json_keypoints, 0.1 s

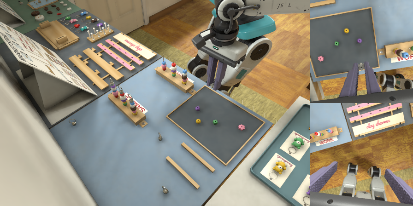R 366 69 262, 0 0 -100, 0 -100 0, 128. L 360 443 87, -1 0 -100, 39 -92 0, 16. Base. Camera 650 843 565, -13 -63 -77, -95 30 -8
{"right": {"points": [366.2, 68.7, 381.7, 366.5, 142.6, 261.7, 366.4, -5.4, 261.8]}, "left": {"points": [361.1, 443.4, 206.7, 367.3, 426.5, 86.7, 353.2, 460.0, 86.7]}, "base": [0.0, 0.0, 0.000]}

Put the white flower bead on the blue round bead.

{"right": {"points": [366.4, 68.5, 381.7, 366.6, 142.5, 261.7, 366.5, -5.5, 261.7]}, "left": {"points": [389.5, 392.4, 223.7, 393.0, 377.6, 103.7, 384.4, 407.0, 103.7]}}
